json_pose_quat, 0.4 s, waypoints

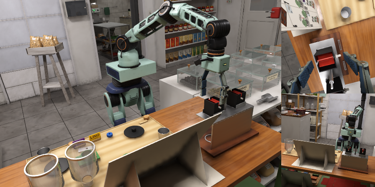R 675 57 234, -1 -1 -100, -100 2 1, 94. Base. Camera 1256 -618 647, -80 45 -41, 52 85 -8
{"arm": {"position": [0.675, 0.057, 0.234], "rotation": [0.006, 0.699, -0.715, 0.002], "gripper": 0.094}, "base": [0.000, 0.000, 0.000]}

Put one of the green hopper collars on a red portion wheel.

{"arm": {"position": [0.649, -0.011, 0.250], "rotation": [0.011, 0.764, -0.645, 0.013], "gripper": 0.072}}
